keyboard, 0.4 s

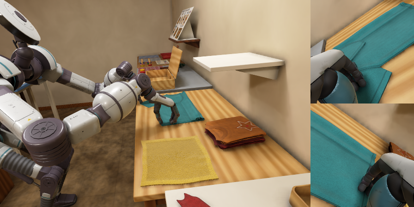R 24 472 855, 1 100 0, 100 -1 8, 35, tips 21 30 153, 30 86 155, 6 85 155. L -101 472 1151, 0 100 -1, -100 0 -8, 41, tips 21 -27 153, 30 -89 155, 6 -89 154. Base. Camera 493, -3 40 92, 100 7 0

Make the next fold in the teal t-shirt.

R> d3 x19 thumb 1 15 -3 index 0 -10 -2 middle 0 -6 -2 L> d3 x22 thumb 1 -19 -4 index 0 12 -3 middle 0 6 -2
